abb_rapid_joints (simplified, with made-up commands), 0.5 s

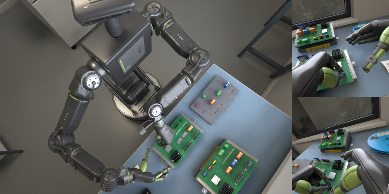R joints 28 69 -20 98 115 -50 22, 497 -282 104, -2 85 -53, 100 3 1, 96, tips 15 -12 123, 21 106 124, 4 106 125, -13 107 122, -28 104 102. L joints 88 -7 -92 89 -138 77 -63, 463 -221 52, 9 -43 -90, -99 -11 -5, 0, tips 16 -42 123, 16 -54 125, 6 -45 63, -10 -43 56, -22 -42 51. Torso joints 331. Base. Camera 433 -226 842, -23 17 -96, 74 67 -6
T_ROB_R: MoveAbsJ [27.8,68.8,-19.7,98.3,115.2,-49.7,22.4], v10, fine, tool0;
T_ROB_R: g_MoveTo 96.0;
T_ROB_R: Set_thumb [14.9,-12.0,123.1];
T_ROB_R: Set_index [21.1,105.6,124.2];
T_ROB_R: Set_middle [4.0,106.3,125.3];
T_ROB_R: Set_ring [-12.5,106.7,121.6];
T_ROB_R: Set_little [-28.1,104.4,102.2];
T_ROB_L: MoveAbsJ [87.9,-6.9,-92.0,89.3,-137.8,76.8,-62.7], v10, fine, tool0;
T_ROB_L: g_MoveTo 0.0;
T_ROB_L: Set_thumb [16.4,-42.0,123.1];
T_ROB_L: Set_index [16.4,-54.3,125.0];
T_ROB_L: Set_middle [6.5,-44.9,62.8];
T_ROB_L: Set_ring [-10.0,-43.4,56.2];
T_ROB_L: Set_little [-21.8,-42.2,50.7];
Set_torso [330.9];
Set_base [0.0,0.0,0.0];

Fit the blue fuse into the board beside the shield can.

T_ROB_R: MoveAbsJ [27.0,68.4,-19.7,97.9,115.2,-49.4,21.5], v10, fine, tool0;
T_ROB_L: MoveAbsJ [86.0,-7.1,-94.0,88.8,-139.4,75.8,-61.8], v30, fine, tool0;
T_ROB_L: Set_thumb [20.9,-74.3,105.0];
T_ROB_L: Set_index [24.3,-19.2,102.9];
T_ROB_L: Set_middle [6.4,-45.0,63.1];
T_ROB_L: Set_ring [-10.1,-43.5,56.0];
T_ROB_L: Set_little [-21.4,-41.5,51.2];
Set_torso [337.5];
